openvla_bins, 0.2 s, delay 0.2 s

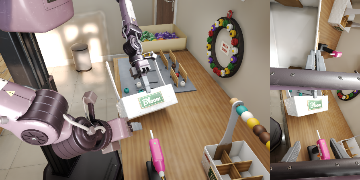R -27 117 564, 43 12 89, 86 -35 -37, 74. L 55 2 837, 32 94 -15, 26 -24 -93, 2. Base. Camera 656, -5 -82 -57

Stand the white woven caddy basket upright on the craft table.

128 128 128 128 128 128 172 139 145 131 164 98 136 0 128 128 128
